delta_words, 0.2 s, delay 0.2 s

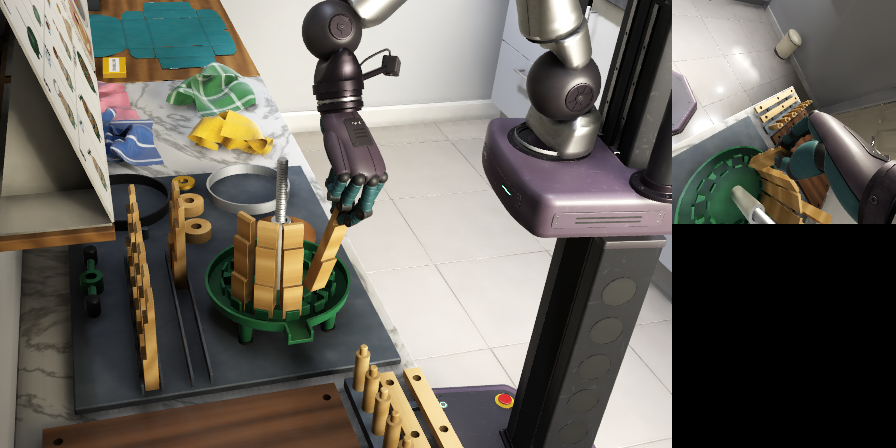R 50 570 914, -24 97 4, 60 18 -78, 3, tips 13 37 124, 21 54 126, 7 55 125, -9 40 62, -21 38 55. Base. Camera 791, 4 54 84, 100 -7 0

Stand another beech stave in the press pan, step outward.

R right 1 down 5 near 5 tipaway 1 ccw 3 close 3t505529487i498484493m498488494r500500501l500500500 B500500500
